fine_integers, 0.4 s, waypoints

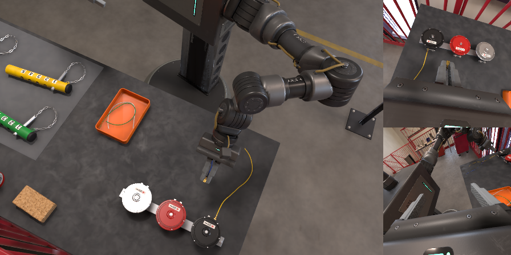R 353 -78 342, -31 88 -37, 95 26 -17, 110. L 575 458 138, 65 15 -74, 22 -98 0, 7. Base. Camera 841 525 1017, -38 -20 -90, -60 79 8
35298,-7799,34165,-13098,-15239,-6864,11000,57455,45809,13757,-28443,-3173,-10947,701,0,0,0

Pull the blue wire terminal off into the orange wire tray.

35276,-7864,34187,-13099,-15240,-6874,11000,60999,35270,26416,-28474,-3051,-10941,4,-19,-1,5
